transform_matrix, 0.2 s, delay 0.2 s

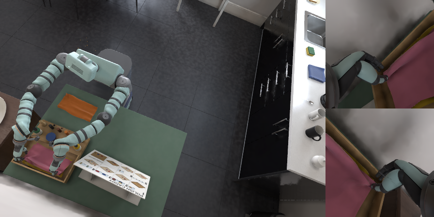R 830 -118 879, 7 0 -100, 100 -1 7, 20, tips 13 23 105, 18 56 105, 4 55 105. L 830 93 882, 7 0 -100, -100 0 -7, 20, tips 13 -23 104, 18 -56 106, 4 -55 105. Base. Camera 863 518 2214, -45 2 -89, -32 93 19
right matrix: 0.005 0.998 0.067 0.830 1.000 -0.005 0.000 -0.118 0.001 0.067 -0.998 0.879; gripper: 0.020; thumb: 0.013 0.023 0.105; index: 0.018 0.056 0.105; middle: 0.004 0.055 0.105
left matrix: 0.001 -0.997 0.072 0.830 -1.000 0.000 0.003 0.093 -0.003 -0.072 -0.997 0.882; gripper: 0.020; thumb: 0.013 -0.023 0.104; index: 0.018 -0.056 0.106; middle: 0.004 -0.055 0.105
base: 0.000 0.000 0.000

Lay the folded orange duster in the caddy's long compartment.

right matrix: 0.006 0.998 0.068 0.830 1.000 -0.006 0.000 -0.117 0.000 0.068 -0.998 0.887; gripper: 0.021; thumb: 0.013 0.022 0.104
left matrix: 0.001 -0.997 0.072 0.831 -1.000 -0.001 0.004 0.094 -0.003 -0.072 -0.997 0.888; thumb: 0.013 -0.022 0.104; index: 0.017 -0.056 0.105; middle: 0.004 -0.056 0.105
